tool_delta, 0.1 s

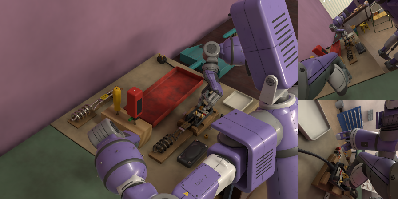R 233 1013 1173, -54 72 -43, 62 0 -79, 4, tips 15 32 125, 16 58 126, 7 44 67, -10 42 60. L -38 945 829, 0 100 0, -49 0 -87, 0, tips 21 -44 80, 17 -46 124, 6 -44 75, -10 -40 66. Base. Camera 1926, 1 64 77, 100 -2 0

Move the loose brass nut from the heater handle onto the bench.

R495499496500500500496t501506499i500495499m500500499r500500500 L500500500500500500500t500500499i499499501m500500501r500500501
